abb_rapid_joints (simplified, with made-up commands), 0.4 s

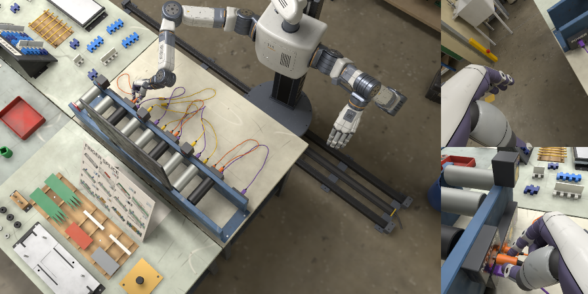R joints 112 61 -116 95 -129 89 -30, 625 -492 123, 58 -12 -81, -21 -98 0, 1, tips 16 35 124, 17 58 126, 6 45 63, -10 43 56, -22 42 51. L joints 129 66 -72 91 91 -110 26, 449 399 417, 0 0 -100, -100 0 0, 96, tips 15 12 123, 21 -106 124, 4 -106 125, -13 -107 122, -28 -104 102. Torso joints 573. Base. Camera 1215 407 1880, -31 -22 -93, -52 85 -3
T_ROB_R: MoveAbsJ [111.6,60.7,-115.9,95.1,-129.4,89.2,-30.0], v10, fine, tool0;
T_ROB_R: g_MoveTo 1.4;
T_ROB_R: Set_thumb [15.8,35.2,124.4];
T_ROB_R: Set_index [16.7,58.4,125.7];
T_ROB_R: Set_middle [6.5,44.7,62.5];
T_ROB_R: Set_ring [-10.2,42.9,55.6];
T_ROB_R: Set_little [-21.9,42.1,51.0];
T_ROB_L: MoveAbsJ [128.7,65.6,-71.6,91.1,91.2,-110.0,25.9], v10, fine, tool0;
T_ROB_L: g_MoveTo 96.0;
T_ROB_L: Set_thumb [15.1,12.0,123.1];
T_ROB_L: Set_index [21.1,-105.7,124.2];
T_ROB_L: Set_middle [4.0,-106.2,125.3];
T_ROB_L: Set_ring [-12.5,-106.9,121.5];
T_ROB_L: Set_little [-28.1,-104.4,102.2];
Set_torso [572.5];
Set_base [0.0,0.0,0.0];

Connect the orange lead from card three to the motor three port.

T_ROB_R: MoveAbsJ [110.9,59.3,-115.7,93.4,-128.9,89.8,-29.2], v20, fine, tool0;
T_ROB_R: g_MoveTo 0.0;
T_ROB_R: Set_thumb [20.6,63.8,111.9];
T_ROB_R: Set_index [22.2,28.5,110.7];
T_ROB_R: Set_middle [6.4,44.2,63.0];
T_ROB_R: Set_ring [-10.3,43.2,55.2];
T_ROB_R: Set_little [-21.3,41.2,51.8];
T_ROB_L: MoveAbsJ [128.6,65.5,-71.7,91.0,91.1,-109.9,25.8], v10, fine, tool0;
